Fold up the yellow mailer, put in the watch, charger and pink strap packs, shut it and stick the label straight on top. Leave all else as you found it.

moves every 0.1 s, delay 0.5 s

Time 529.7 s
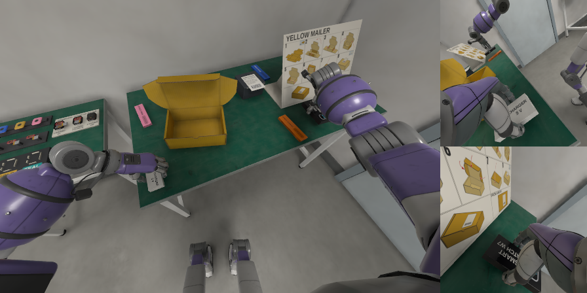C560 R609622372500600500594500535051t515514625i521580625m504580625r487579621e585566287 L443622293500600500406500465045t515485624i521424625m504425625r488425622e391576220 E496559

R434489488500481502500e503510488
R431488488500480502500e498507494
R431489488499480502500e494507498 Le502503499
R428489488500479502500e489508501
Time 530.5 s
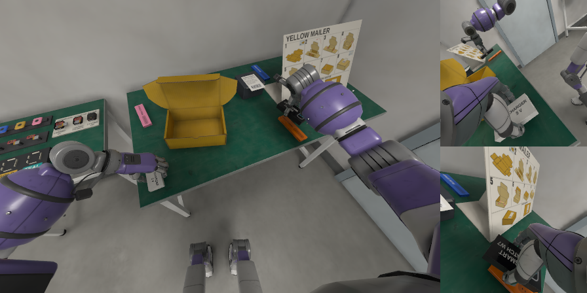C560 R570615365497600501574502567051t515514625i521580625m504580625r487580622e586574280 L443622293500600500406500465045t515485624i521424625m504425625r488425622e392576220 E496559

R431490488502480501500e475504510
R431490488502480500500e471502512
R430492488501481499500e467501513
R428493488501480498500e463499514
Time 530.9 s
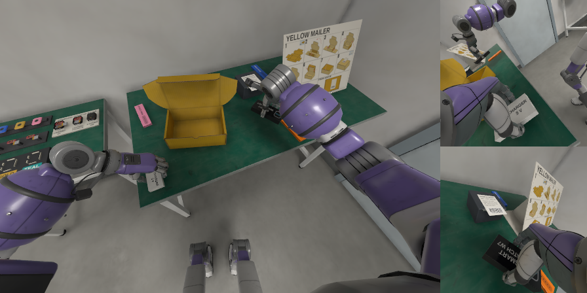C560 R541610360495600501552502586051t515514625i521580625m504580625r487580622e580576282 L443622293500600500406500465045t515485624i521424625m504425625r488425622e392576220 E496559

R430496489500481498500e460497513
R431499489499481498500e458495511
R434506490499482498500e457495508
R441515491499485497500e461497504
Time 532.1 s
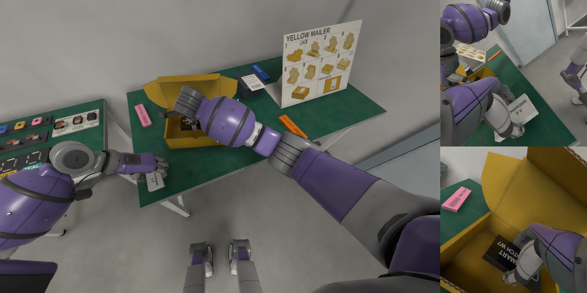C560 R474623349500600500490500599051t515514625i521580625m504580625r487580622e543579289 L443622293500600500406500465045t515485624i521424625m504425625r488425622e392576220 E496559

Rt500499500m500502500r500502500
Rt500498500i500502500m500502500r500503500
Rt500498500i500502500m500503500r500503500
Rt500496500i500504500m500504500r500504500
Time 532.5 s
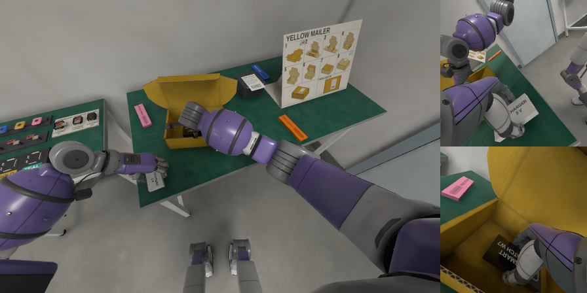C560 R474629349500600500490500599052t515513625i521580625m504580625r487580622e542581287 L443622293500600500406500465045t515485624i521424625m504425625r488425622e392576220 E496559

Rt500496500m500505500 Lt500488498r499502500
Rt500496500i500502500
Rt500497500m500503500
Rt499497500
hold
R500501500t500499500m500500501
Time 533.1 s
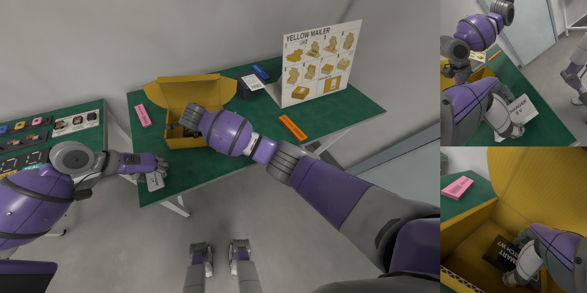C560 R474630349500600500490500599058t515510625i521584625m504584625r487584622e543581287 L443622293500600500406500465045t515485624i521424625m504425625r488425622e392576220 E496559

Rt501504500i500497500m500499500
Rt501509500i500495500m500497500
Rt501512499i500493500m500497500
Rt501511499i500496500m500496500
Ri500495500m500496500r500491500
R500499500t500503500i500496500
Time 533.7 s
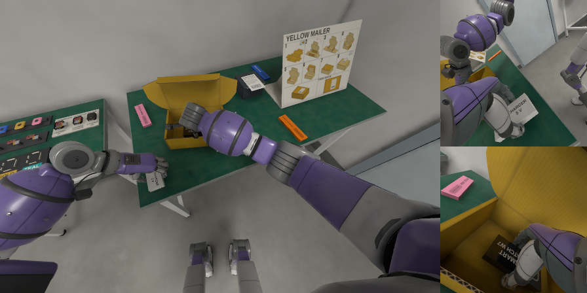C560 R474630349500600500490500599062t515508625i521584625m504586625r487585622e543581286 L443622293500600500406500465045t515484624i521424625m504425625r487425622e392576220 E496559

R500488498t500501500i500497500m500498500r500492500
R500473497t499499500i500499500m500501500r501500500e505492508
R500456496m500501500r501500500 Lr501503499
R505448496 L501499501500499500500
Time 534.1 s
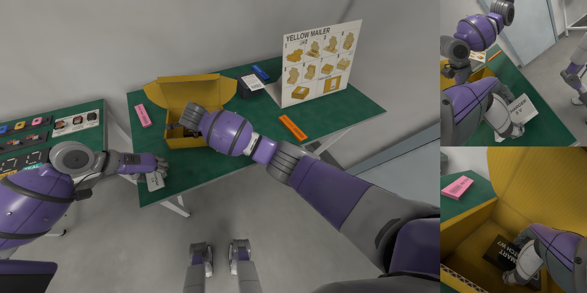C560 R474630349500600500490500599053t515514624i521582625m504583625r487584622e543581286 L443622293500600500406500465045t515484624i521424625m504425625r487425622e392576220 E496559

R523457497r500500499 L506493508501493500500
R544471500t500501500 L513486516502486501500
R562487503500500500500e554498496 L521479525503478502500
R567496505 L525475531503473502500
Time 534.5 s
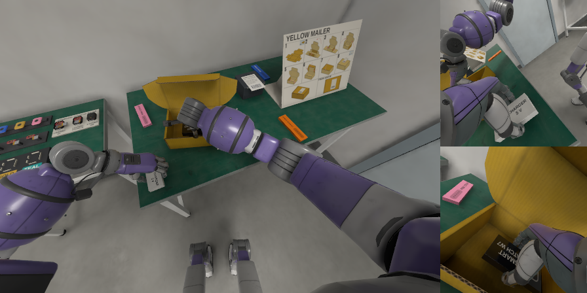C560 R474617348500600500490500599055t515511624i521581626m504582625r488580622e544579289 L443622293500600500406500465045t516484624i521424625m504425625r487426622e392576220 E496559

R570501506 L527474537504469501500e531528529
R568502505r500500501 L527477540503467500500e540530536
R564502505 L528481544502466499500e547528543
R559503505 L529484549502466498500e552522548
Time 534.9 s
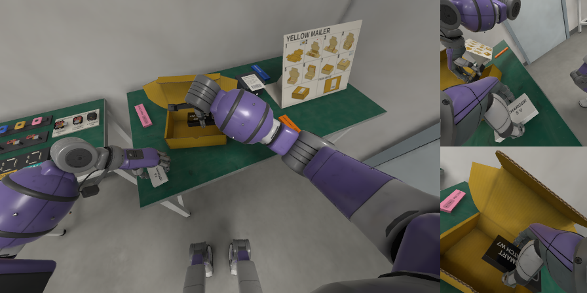C560 R489607348499600501490499599055t515511624i521581626m504582625r488580621e558577290 L447618299498600502414499449045t516484624i521424625m504425625r488426622e395580223 E496559

R547503504 L529490553500466498500e557515550
R533502502 L528495555499467497500e559507550
R517501501499500499500 L528501556498468497500e553497549
L527508552497470498500t498488499m500506498r500502500e534486548
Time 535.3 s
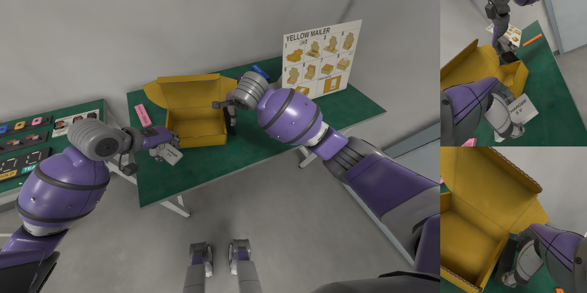C560 R517607350499600501490499599055t515511624i521581626m504582625r488581622e581575283 L458608316496600504446502416045t516484624i521424625m504425625r488426622e410591237 E496559

L519521537498479499500e514487531
L508536520500489500500e500495509
L502541507500496500500e496503494
L499534501
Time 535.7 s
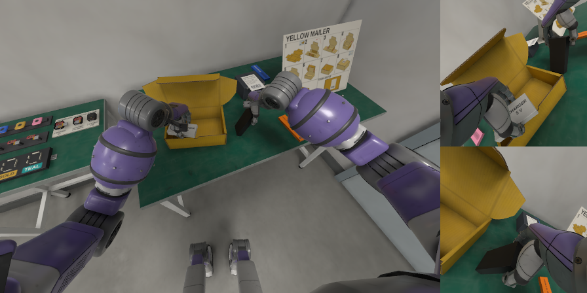C560 R532608351500600500490500599055t515511624i521581626m504582625r488580622e591572277 L470605338499600502490501400045t516484624i521424625m504425625r488426622e433594258 E496559

L499527499
L499519499t499491499i500503500m500504499
L499511499t500497500i500501500m500501500r500501500
Lt500501500i500499500m500499500r500499500
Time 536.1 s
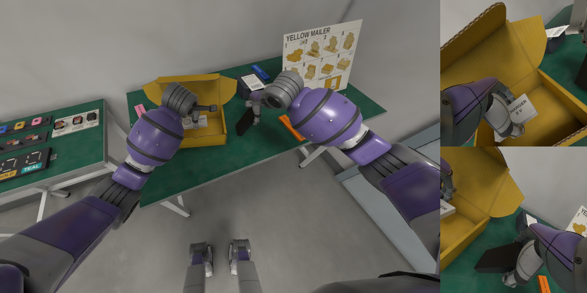C560 R532608351500600500490500599055t515511624i521581626m504582625r488580622e591572278 L476616349499600500511500401045t515485625i521424625m504425625r487426622e437591266 E496559

Lt500501500i500499500m500499500r500498500
L500500500t500501500i500498500m500498500r500498500
Lt500502500i500497500m500498500r500497500
Lt500504500i500495500m500495500r500494500
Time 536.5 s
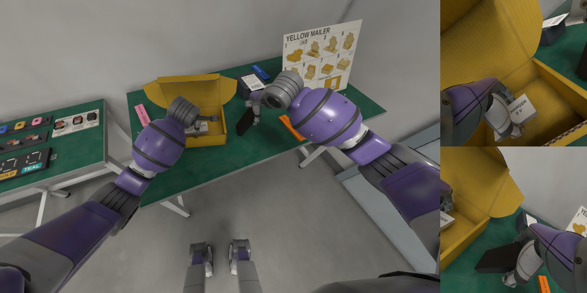C560 R532608351500600500490500599055t515511624i521581626m504582625r488580622e591572278 L476625348500600500511500401046t515485625i521424626m504425625r487426622e437593263 E496559

Lt500502500r500494500
Li500498500
hold
Lm500499500
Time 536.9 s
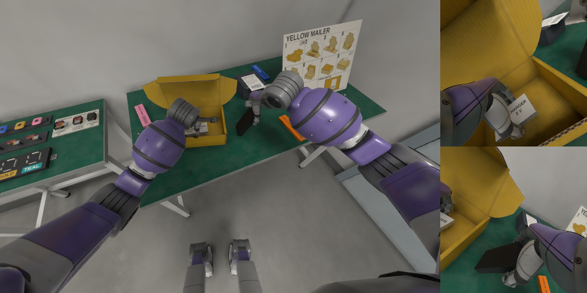C560 R532608351500600500490500599055t515511624i521581626m504582625r488580622e591572278 L476625348500600500511500401050t515487625i521421626m504422625r487423622e437593263 E496559

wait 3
Rt500505500i500497500m500499500r500499500 L500485498
Rt501509500i499494500m500497500 L499470496t500503500i500497500m500497500r500497500
Rt501512499i499493499r500498499 L490457494502504501500
L476458492503510503500i500497500r500497500
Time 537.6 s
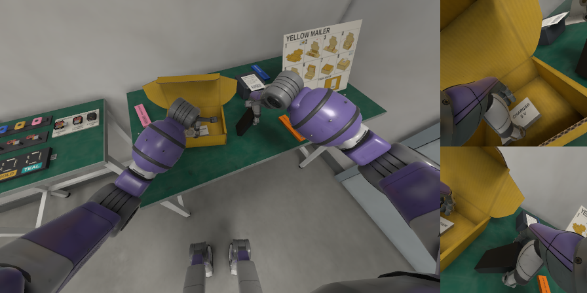C560 R532608351500600500490500599055t515511624i521581626m504582625r488580622e591572278 L476625348500600500511500401057t515489625i521418626m504418625r487417622e437593263 E496559

Rt500511499i500490499m500497500r500498500 L454472494504519506500
Ri500489499 L437490496505525508500e435483478
Rm500497500 L428501496506527507500
R500499500r500498500 L426503497507527506500
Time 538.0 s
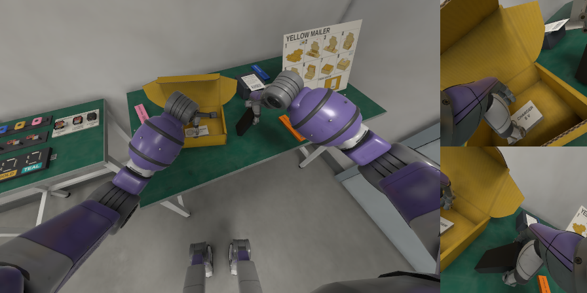C560 R532608351500600500490500599051t515514625i521581626m504580625r488579622e591572278 L474614347499600501509501400061t515491625i521416626m504416625r487415622e435591264 E496559

R503495500 L427506500507526506500
R507490501 L429509506507526508500
R514488502 L436513520507526509500
R520488503t502510499r500498500 L444515535507525510500
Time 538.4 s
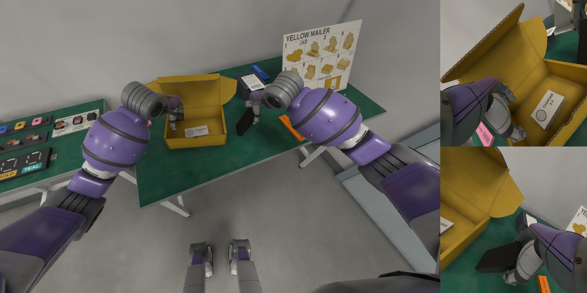C560 R532608351500600500490500599049t514515624i521581625m504577625r488577622e591572278 L451608345491599510477507403062t515492625i521415626m504415625r487414622e412585257 E496559

R528491504 L458515546504523511500
R532495504 L473513549501521511500
R536499504 L484510545499518510500
R537502504r500498500 L490507537499515508500
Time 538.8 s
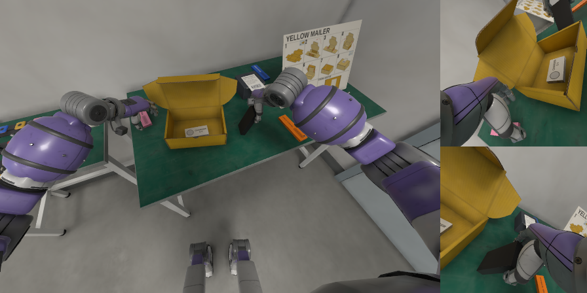C560 R535605351500600500490500599048t514515624i521581625m504576625r488576622e593570277 L423611349487596523442512419062t515492625i521415626m504415625r487414622e393572249 E496559

R530505503 L495504522499509505500
R522508502
R512509501
R504509500 L500501499500500501500
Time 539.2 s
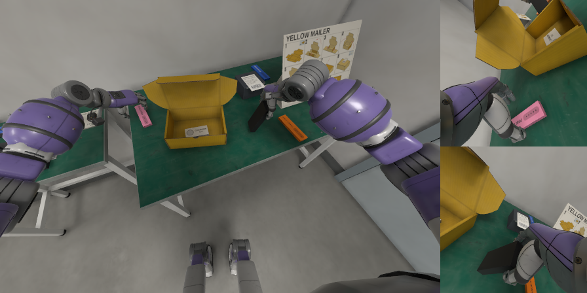C560 R548603352500600500490500599048t514515624i521581625m504576625r488574622e601566273 L408616368482593531420504440062t515492625i521415626m504415625r487414622e401567268 E496559

R493506499
R484503498
R476501498e491505508
R472502497
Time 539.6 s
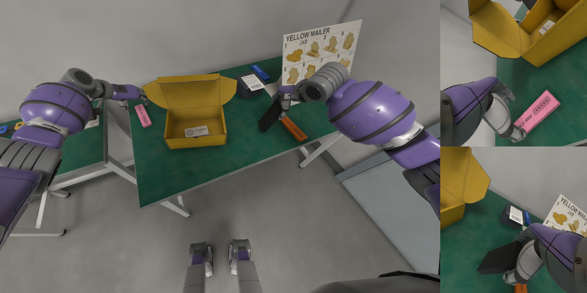C560 R557606354500600500490500599048t514515624i521581625m504576625r488572622e605564269 L407617374481593532415500447062t515492625i521415626m504415625r487414622e407564277 E496559

R470506497
R467511497t503511499
R467519495
R470525495
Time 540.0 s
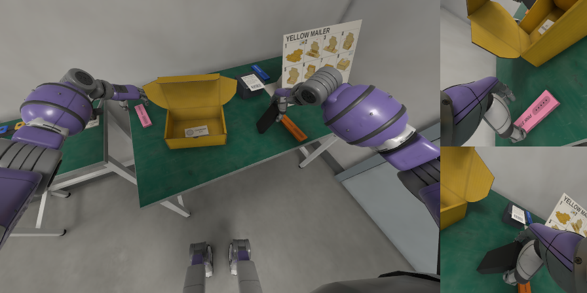C560 R552607353500600500490500599048t514515624i521581625m504576625r488572622e602566271 L407617374480593532415500447062t515492625i521415626m504415625r487414622e407564277 E496559

R474529496
R480531497
R485531498
R490531499t498512498
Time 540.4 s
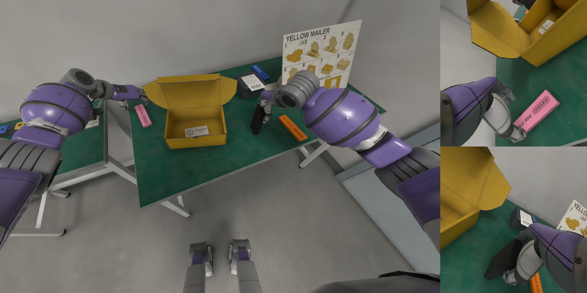C560 R539610352500600500490500599048t515515624i521581625m504576625r488572622e595571275 L407617374480593532415500447062t515492625i521415626m504415625r487414622e407564277 E496559

R494527499
R497520500t499510499i499494500m500498500r500502500
R498517497t500502500i500502501m500502501r500504500
Rt500492501i501511502m500510501r499511500
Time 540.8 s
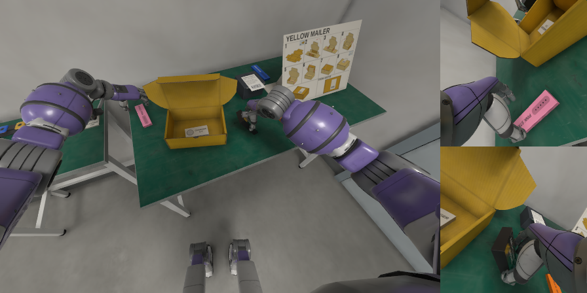C560 R530621351500600500490500599049t518513625i522580625m504575624r488572622e588577275 L407617374480593532415500447062t515492625i521415626m504415625r487414622e407564277 E496559

Rt500482501i501520501m500516501r500516500
Rt501479501i501522501m500517501r500516500
Rt501476500i502525501m500516501r500510500
Rt501489499i502520499m500511501
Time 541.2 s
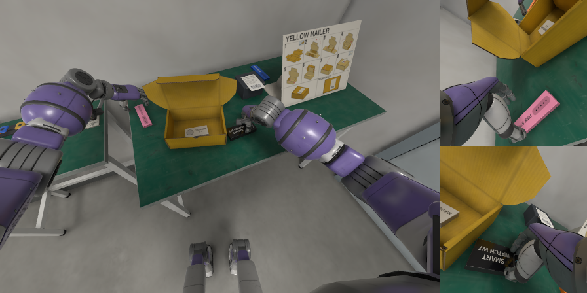C560 R528626352500600503490497599035t515522624i520570624m504573624r488574622e585580275 L407617374480593532415500447062t515492625i521415626m504415625r487414622e407564277 E496559

Rt500498500i500504500m500504502
Rt500502500i499497500m500500501r499494501
Rm500497501r499493501
Ri500496500m499495500r499491501
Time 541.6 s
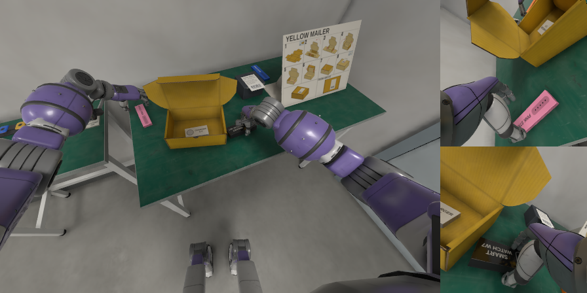C560 R527626352500600503489497599074t515503625i521591625m504594624r488593622e585580274 L407617374480593532415500447062t515492625i521415626m504415625r487414622e407564277 E496559

Rm499494500r499491501
Rm499494500r498490502
Ri500497501m500493501r498490502
Rm500493501r498490502
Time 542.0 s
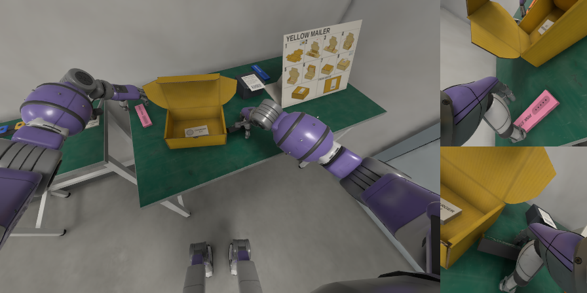C560 R527628351500600503489497599080t515501624i521594625m504599625r488598620e585580274 L407617374480593532415500447062t515492625i521415626m504415625r487414622e407564277 E496559

R503509496m500493501r499489502
Rm500493500
Rm500493500r499490501
Rm500493500r499490501
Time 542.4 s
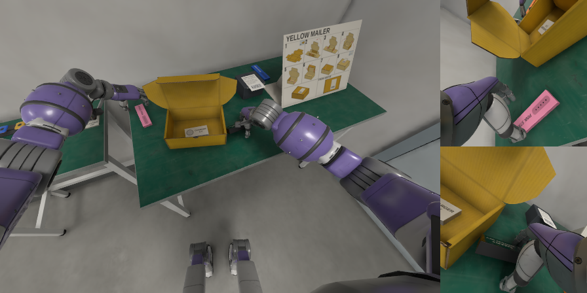C560 R527627352500600503489497599078t515501624i521593625m504596625r488596621e585580274 L407617374480593532415500447062t515492625i521415626m504415625r487414622e407564277 E496559

Rm500493500r499490501
Rm500493500
Rm500493500r499490501
Rm500493500 L501499501
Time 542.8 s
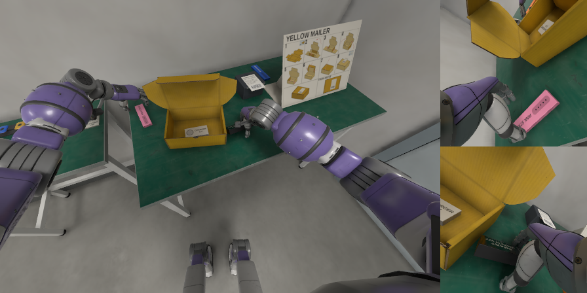C560 R527627352501600504489497599076t515501624i521591626m504594625r488594622e585580274 L407617374480593532415500447062t515492625i521415626m504415625r487414622e407564277 E496559

Ri500501499m500493500
hold
Ri500501500m500493500
Rr499491501
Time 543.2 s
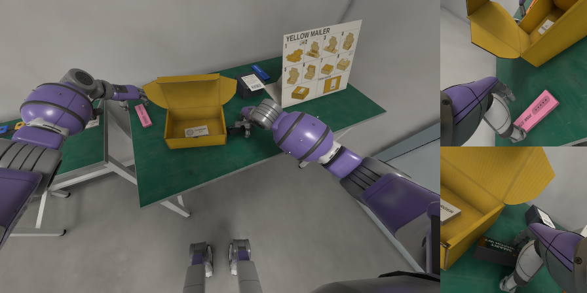C560 R527627352501600504489496599075t515501624i521591626m504593625r488593621e585580274 L407617374480593532415500447062t515492625i521415626m504415625r487414622e407564277 E496559

R503509495
R503504495
R502497496e504495503
R501490497m500497500r500495501
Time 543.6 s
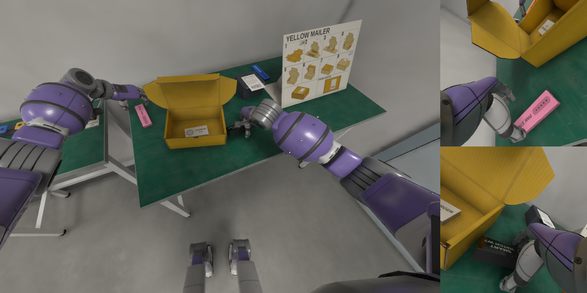C560 R527627352501600504489496599075t515501624i521592625m504592625r487592621e585580274 L407617374480593532415500447062t515492625i521415626m504415625r487414622e407564277 E496559

R498483500498497501500m500499500r500501501
R492481503499488501500m500504500r501507500
R487485505499480500500m500505500r501508499
R487490505499480500500m500505500
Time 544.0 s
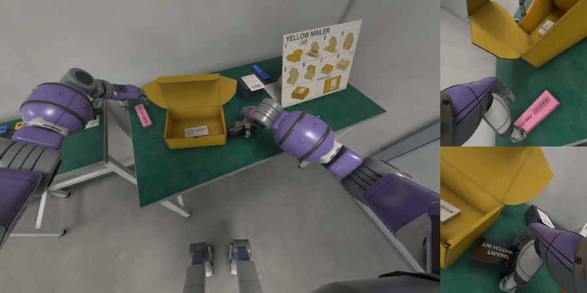C560 R527626351501600502489498599073t515501624i521592626m504587625r486585622e586579274 L407617374480593532415500447062t515492625i521415626m504415625r487414622e407564277 E496559

R490494504500485500500
R495497502500492501500 L500501500
hold
hold
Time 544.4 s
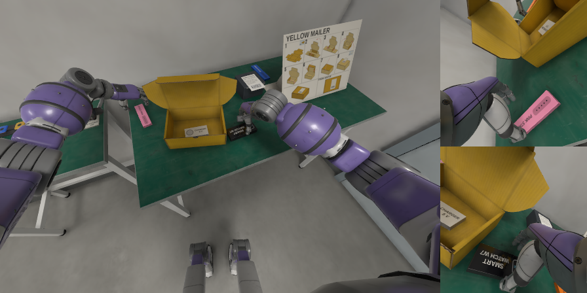C560 R525619352500600500475500597074t515501624i521592626m504589625r487590622e587576278 L407617374480593532415500447062t515492625i521415626m504415625r487414622e407564277 E496559

hold
hold
hold
R500501499
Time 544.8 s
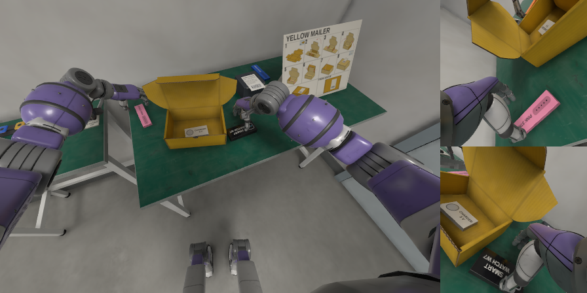C560 R522618353500600500461500592075t515501624i521592626m504592625r488592622e587574279 L407617374480593532415500447062t515492625i521415626m504415625r487414622e407564277 E496559

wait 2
R501508493500499500500 L500516499
R501516488500498500500 L501530499t500499500i500502500m500503500r500503500
R501524489 L502535498t500493500i500508500m500508500r500508500
R500525496500499500500t500504500i500498500m500497500r500498500 L501528499t500489500i500512500m500512500r500512500
R500524498t500510500i500493500m500492500r500492500 L500519499t500490500i500512500m500512500r500512500
R500519500t500513500i500489500m500488500r500488500 Lt500490500i500511500m500510500r500511500
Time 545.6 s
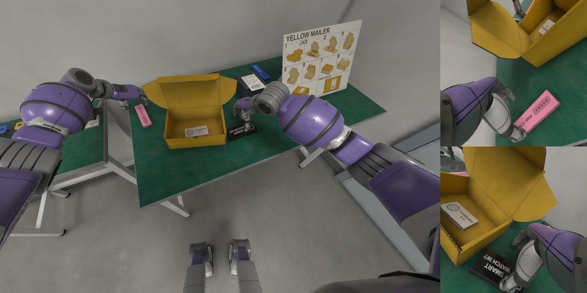C560 R522620351500600500461500592075t515501624i521592626m504592625r488592622e588574278 L407621373480593532415500447062t515492625i521415626m504415625r487414622e408564277 E496559

R500511500t500512500i500489500m500488500r500488500 Lt500491500i500505500m500505500r500506500
Rt500504500i500495500m500495500r500495500 Lt500501500i500507500m500501500r500503500
Rt500503500i500495500m500499500r500496500 Lt500498499i500504499m500502499r500504500
Rt501500500i500499500m500499500r500499500 Lt500493498i500507499m500504499
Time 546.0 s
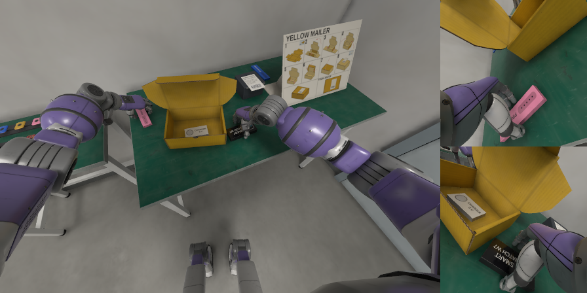C560 R522628349500600500459500591069t515505624i521589626m504589625r488590622e587577275 L408630373481593532415501447042t515483625i521425625m504426625r487425622e412566279 E496559

Rt500505500i500497500m500498500 Lt501488497i500508498
Rt500510499i500495499m500497499r500499500 Lm501504499
Rt501512499i500494499 Lt500489498i500510498m501506498r500501500
Rm501497499r500498500 L498503499t500490498m501507498
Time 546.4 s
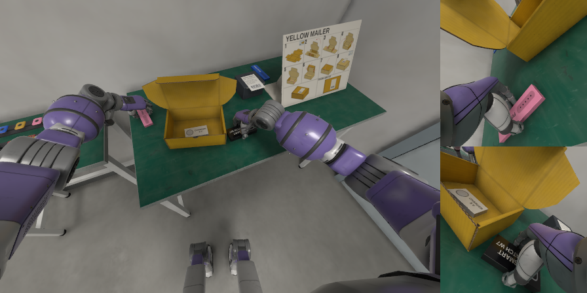C560 R522630349500600501459499591054t515511624i521581626m504580625r488580622e587578275 L408630374481593533415501447038t515481625i521427626m504429626r487432622e413566280 E496559

Rt501513499i500494500m501495500 L498497499
R500501500 L497489499
R500495500 L498480500t501491499i500507499m500505499
R500488500 L500477500t501493499i500505499m500503499
R500479501e505490506 L500484500
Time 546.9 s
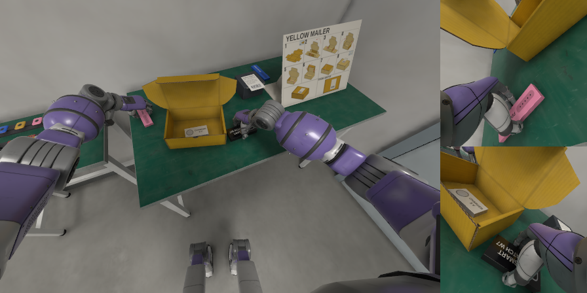C560 R522630349500600500459500591052t515512624i521579625m504579625r487579622e587578275 L408630374481593533415501447035t515478624i521427626m504429625r487435622e413566280 E496559

R501477500 Lt501492499m500502500
R501485500
R500494500
hold
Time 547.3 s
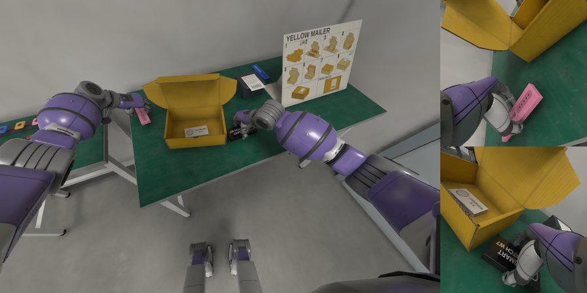C560 R522629348500600500459500591051t515513624i521579626m504579626r487579622e587578275 L408625373480593532415500447034t515479624i521429626m504432625r487436622e409566277 E496559

hold
R502485500
R503470500
R499460501
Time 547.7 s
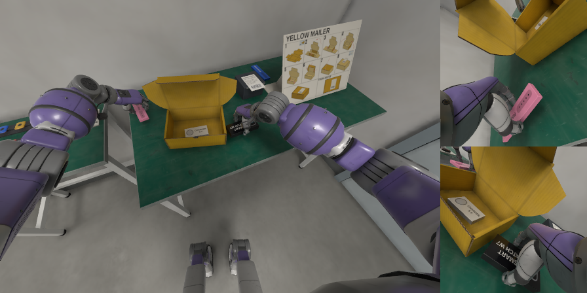C560 R522622349500600500460500591051t515513624i521579626m504579626r487579622e589575276 L407622373480593532415500447034t515479624i521428626m504432625r487436622e409565277 E496559

R488464499500501500500
R467475499500505500500
R446488499501510500500
R432497500501513500500e440513524
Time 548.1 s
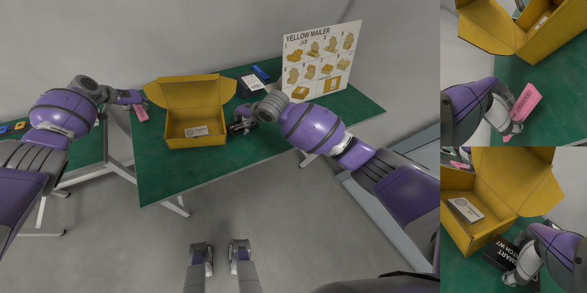C560 R523618349500600500460500591051t515513624i521579626m504579626r487579622e590573277 L408622373480593532415500447034t515479624i521428626m504432625r487436622e409565277 E496559

R426498500501514500500e431509523 L500500500
R427498500500514500500i500494499m499495499r500497499e427504519
R429501499500513500500e426500512
R449518499499509500500e447502502
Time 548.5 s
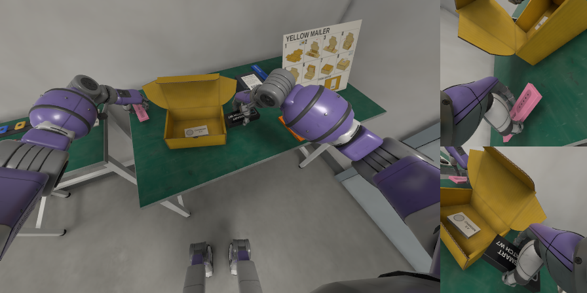C560 R514606349500600500464499593051t515513624i521579626m504579626r487579622e581573284 L407622373480593532415500447034t515479624i521428626m504432625r487436622e408565277 E496559

R471535499499505500500e469507494
R490544500e489512490
R498539500e497511490
R501530500
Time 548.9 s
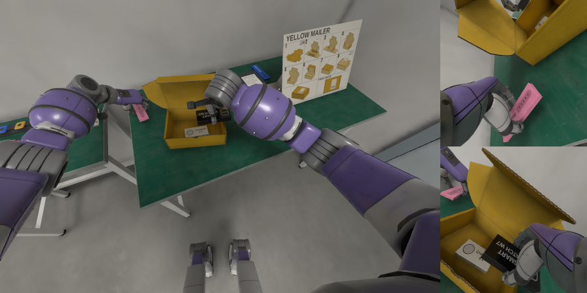C560 R485605349500600501483499599051t516512624i521579625m504579625r487578622e552575292 L408622373480593532415500447034t515479624i521428626m504432625r487436622e408565277 E496559

R501522499t499509499i500496499m501497499r501499500
R500512500t500503500i500499500m500499500r500499500
Rt500499500i500501500m500501500r500501500
R500500500t500499500r500501500
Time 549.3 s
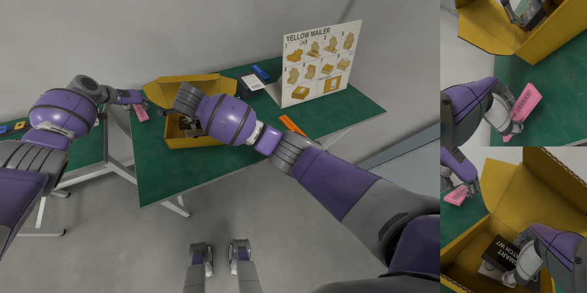C560 R473620349500600500490500599051t516512624i521579625m503578625r487578621e543578289 L408622373480593532415500447034t515479624i521428626m504432625r487436622e408565277 E496559

Rt500499500i500502500m500502500r500502500
Rt500498500i500503500m500503500r500503500
Rt500495500i500506500m500507500r500508500
Rt500493500i500508500m500509500r500509500
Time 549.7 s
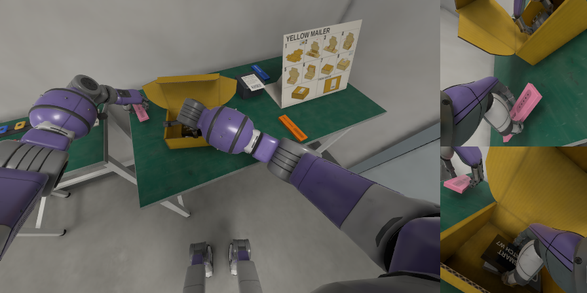C560 R473626349500600500490500599053t516511624i521579625m503579625r487578621e543580288 L408622373480593532415500447034t515479624i521428626m504432625r487436622e408565277 E496559

Rt500496500r500507500
hold
Rm501501500
hold
hold
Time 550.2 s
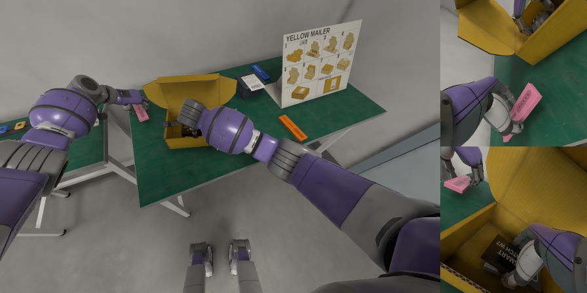C560 R473626348500600500490500599065t516506624i521586625m503586625r487586622e543580288 L408622373480593532415500447034t515479624i521428626m504432625r487436622e409565277 E496559

hold
R500486498 L503496490501496500500
R502471496 L507491479503493499500
R506459495 L512487467504489498500
R513457495e513490510 L517484461505487497500t502490498i499508498m500503498
R531467500501501500500e529493506 L524481460504485496500t502489498m500504498
